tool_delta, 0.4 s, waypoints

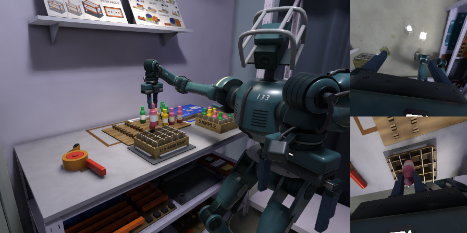R -118 281 1098, 0 100 1, 75 -1 66, 23. L 216 273 340, 0 100 0, -46 0 89, 110. Base. Camera 512, 0 29 96, 100 0 0

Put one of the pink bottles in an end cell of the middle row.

R450444513500499500496 L500500500 B500500500
